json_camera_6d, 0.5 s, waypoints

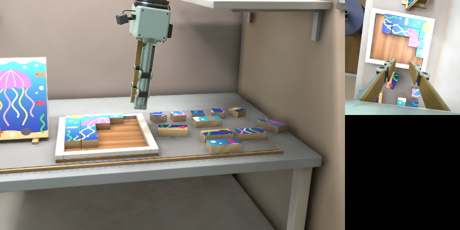R -91 -48 1147, -15 95 27, -24 -30 92, 51. Base. Camera 1164, 2 -95 -31
{"arm": {"position": [-0.091, -0.048, 1.147], "rotation": [-0.960, -0.075, -0.270, -0.237, -0.297, 0.925], "gripper": 0.051}, "base": [0.000, 0.000, 0.000]}

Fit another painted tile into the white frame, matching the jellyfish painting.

{"arm": {"position": [0.017, -0.056, 1.259], "rotation": [-0.938, 0.305, -0.166, -0.261, -0.302, 0.917], "gripper": 0.051}, "base": [0.000, 0.000, 0.000]}
